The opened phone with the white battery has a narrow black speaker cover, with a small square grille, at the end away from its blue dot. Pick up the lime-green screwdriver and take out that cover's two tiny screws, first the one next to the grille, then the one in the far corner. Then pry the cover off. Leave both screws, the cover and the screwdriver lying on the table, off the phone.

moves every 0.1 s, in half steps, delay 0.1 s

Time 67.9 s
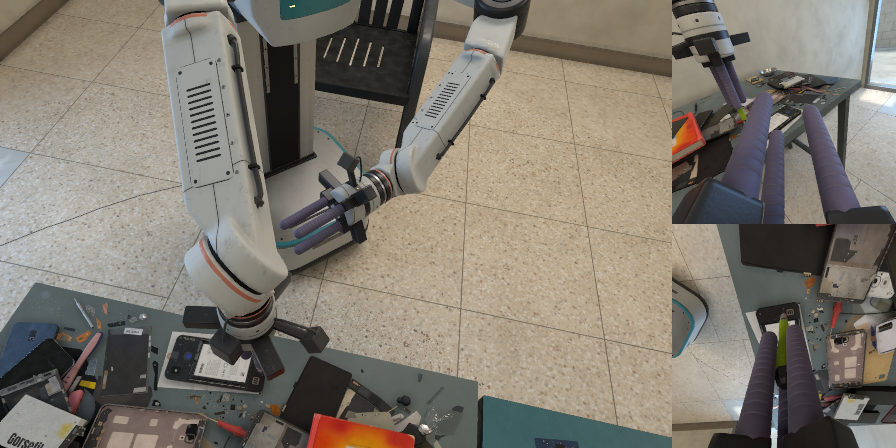C553 R480664310500600500557500418013e458566401 L490652355422500437437497578038e587612471

R500508506500410500500
R500508506502410499500
R499508504502410499500
R497508505500410500500
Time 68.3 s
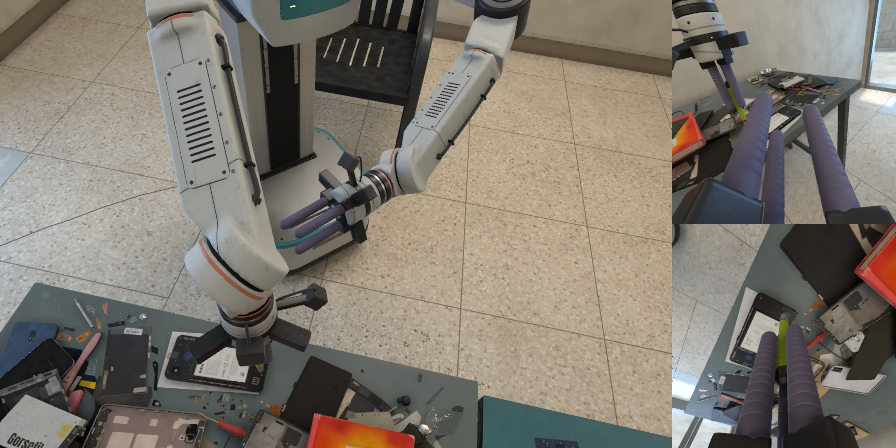C553 R481664310500600499596500472013e453566400 L490652355422500437438497578038e587612471

R497508505500410500500
R499508504501410502500
R499508504501410502500
R497508505500410500500
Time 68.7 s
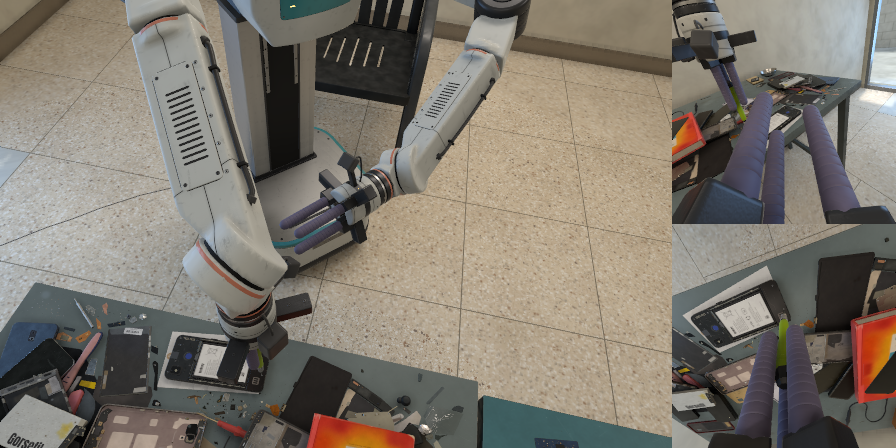C553 R481664310500600499592500539013e448567399 L490652355422500437438497578038e587612471

R497508505500408500500
R497508505501408502500e479528488
R499508504501410502500
R499508504502410499500
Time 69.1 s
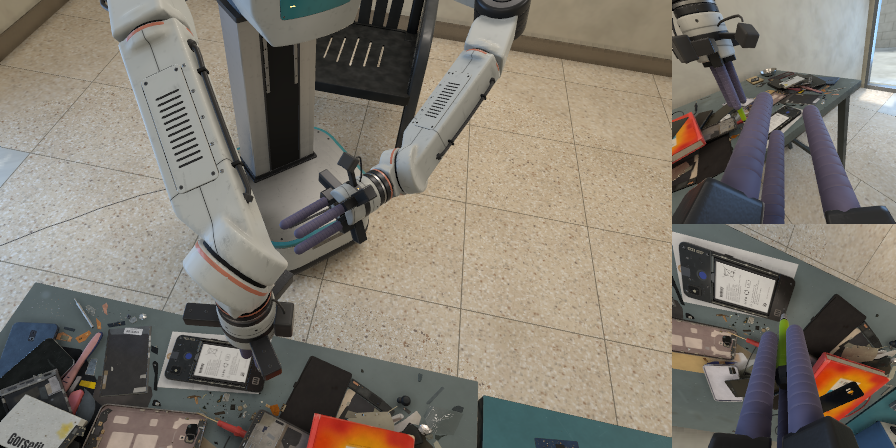C553 R481664311500600499547501588013e443569398 L490652355422500438438497578038e587612471

R499508504500410500500
R497508505500410500500
R497508505501410502500
R499508504501410502500
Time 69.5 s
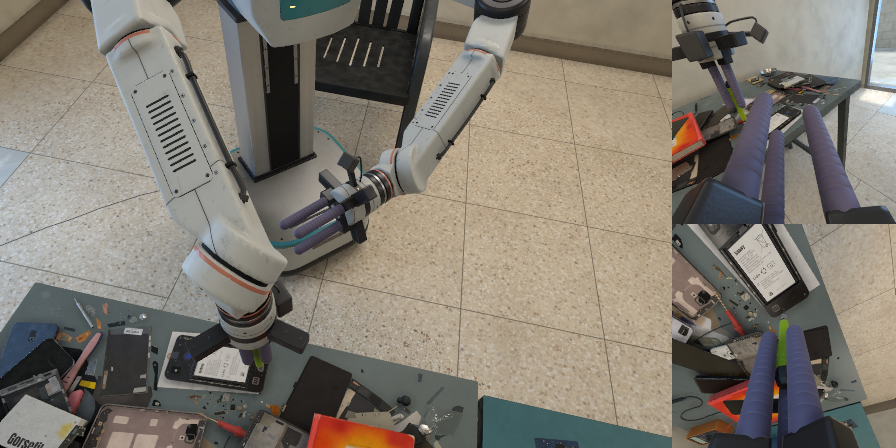C553 R481664311501600500481500598013e439572396 L490652355422500437438497578038e587612471

R499508503500410500500
R499508503500410500500
R499508504500410500500
R499508504500410500500e485530492
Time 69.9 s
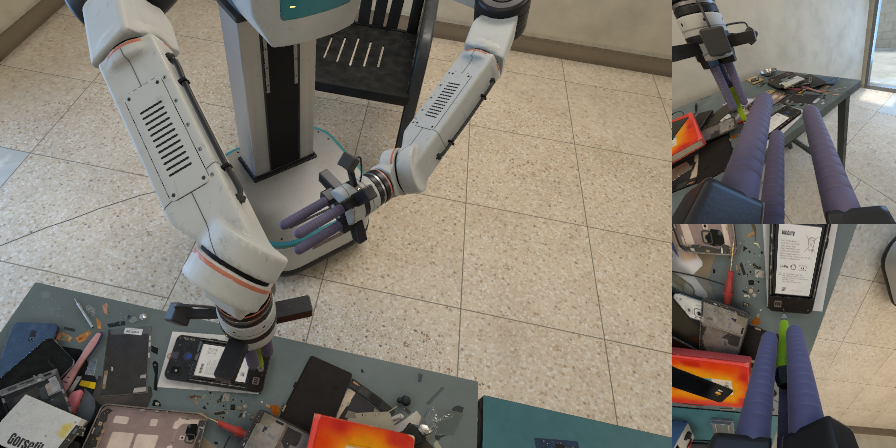C553 R481664311500600500423500564013e436575395 L490652355422500437438497578038e587612471

R499508504500412500500e482534491
R497508503500418500500e490532491
R497508503500418500500
R499508503498416501500
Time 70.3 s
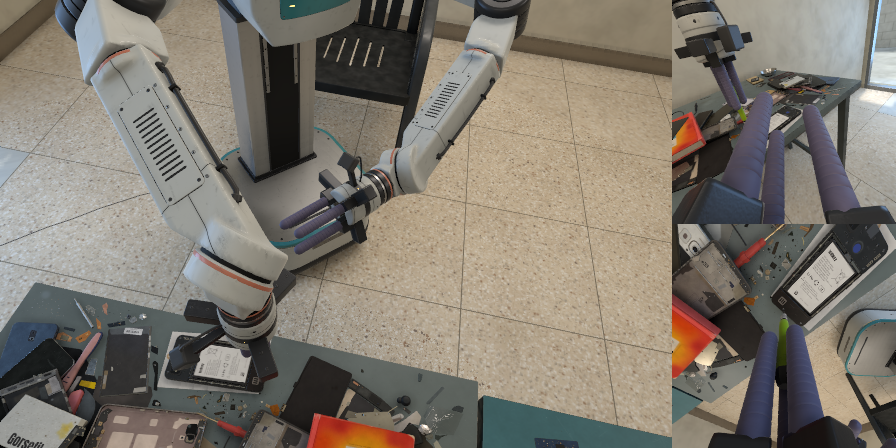C553 R481664311500600500400500504013e432579394 L490652355422500437438497578038e587612471

R499508503498416501500
R499508503500436500500
R499508503500470500500
hold
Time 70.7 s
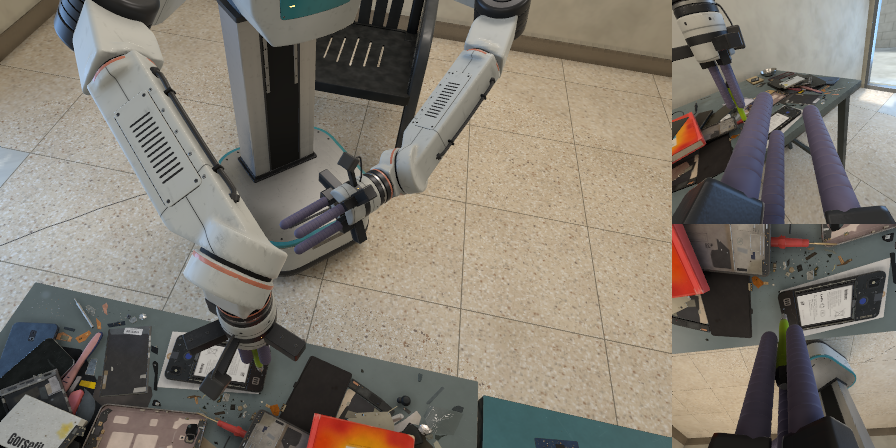C553 R481664311500600500414500449013e430582394 L490652355422500437438497578038e587612471

hold
R499498504
R499490503500506500500
R499488503500536500500
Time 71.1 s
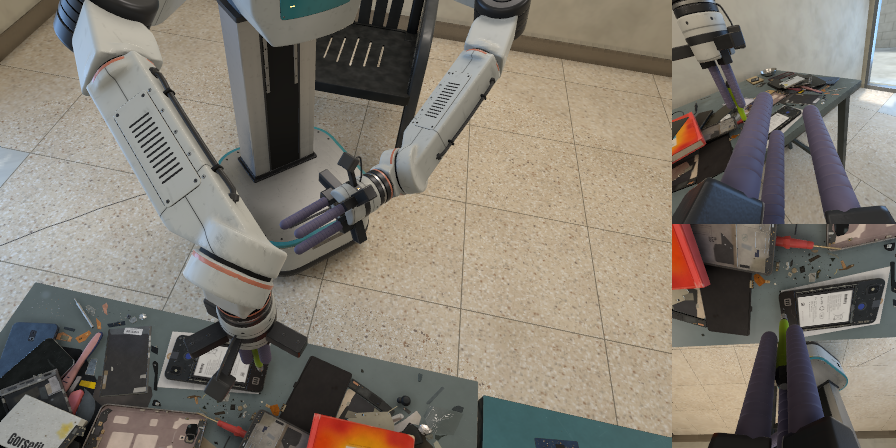C553 R481664311500600500415500447013e429581394 L490652355422500437438497578038e587612471

R501490504500568500500
R502492506500582500500
R501494504500586500500e516500499
R501496504500586500500
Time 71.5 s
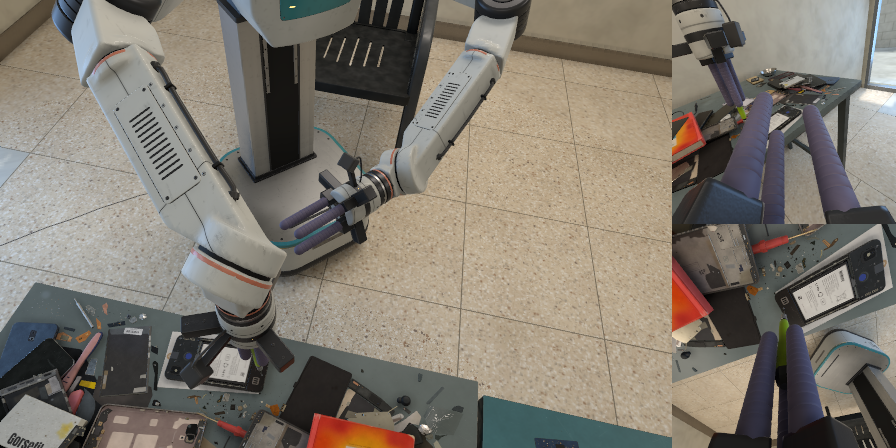C553 R480663311500600500401500488013e431578395 L490652355422500437438497578038e588612471

R499498504500586500500
R499496504500586500500
R499496504500588500500
R501496502500588500500
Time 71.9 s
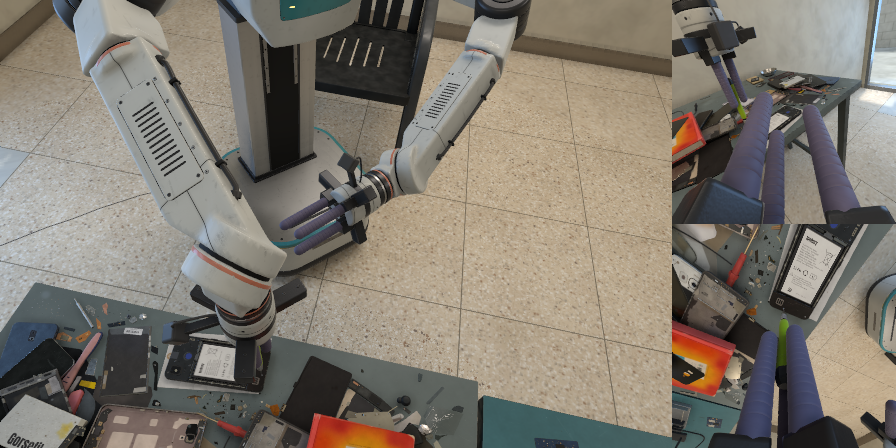C553 R480663311500600500414500552013e433576395 L490652354422500438438497578038e588612471

R501498502500588500500
R501498504500588500500
R501496504500588500500
R499496504500588500500e521500499
